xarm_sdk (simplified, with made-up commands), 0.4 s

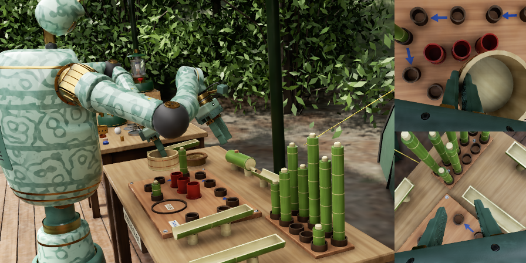R 428 -388 289, 30 -37 -88, -78 -62 0, 45. L 401 -25 175, 33 -18 -93, -50 -87 -1, 7. Base. Camera -402 -1567 660, 51 83 -23, 84 -54 -8
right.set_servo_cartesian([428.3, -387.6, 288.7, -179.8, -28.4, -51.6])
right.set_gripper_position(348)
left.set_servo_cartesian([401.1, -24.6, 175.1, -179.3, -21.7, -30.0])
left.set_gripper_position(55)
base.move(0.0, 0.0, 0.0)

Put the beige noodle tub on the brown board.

right.set_servo_cartesian([428.2, -387.4, 288.8, -179.7, -28.4, -51.6])
left.set_servo_cartesian([377.0, -107.2, 118.2, -179.5, -22.1, -41.8])
left.set_gripper_position(0)
